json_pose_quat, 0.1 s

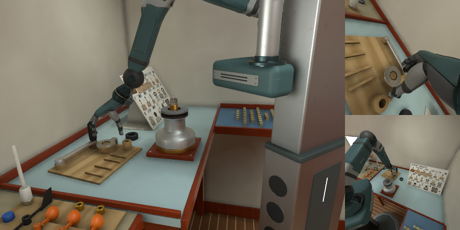R 382 499 86, 9 -2 -100, 46 89 2, 86, tips 15 -4 125, 21 97 126, 4 97 125. Base. Camera -479 659 408, 85 -44 -30, -47 -88 -4
{"arm": {"position": [0.382, 0.499, 0.086], "rotation": [0.046, 0.237, 0.970, 0.001], "gripper": 0.086, "thumb": [0.015, -0.004, 0.125], "index": [0.021, 0.097, 0.126], "middle": [0.004, 0.097, 0.125]}, "base": [0.000, 0.000, 0.000]}

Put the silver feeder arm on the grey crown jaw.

{"arm": {"position": [0.386, 0.506, 0.073], "thumb": [0.015, -0.004, 0.124], "middle": [0.005, 0.097, 0.125]}}
